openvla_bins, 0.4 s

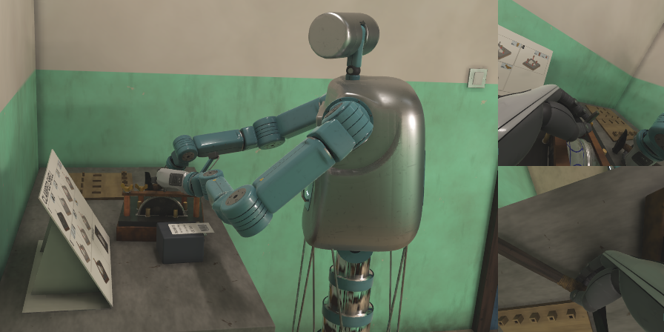R -311 67 2166, -69 10 71, 15 99 1, 11, tips 16 37 122, 21 63 125, 4 63 124. L -241 36 1863, -24 8 97, 96 13 23, 2, tips 16 -39 124, 23 -56 126, 4 -57 126. Base. Camera 1535, 6 -96 -26

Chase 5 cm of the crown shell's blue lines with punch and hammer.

134 73 107 118 108 130 0 128 128 128 128 128 128 128 128 128 128 128 128 128 128 128 0 128 128 128 128 128 128 128 128 128 128 128 128
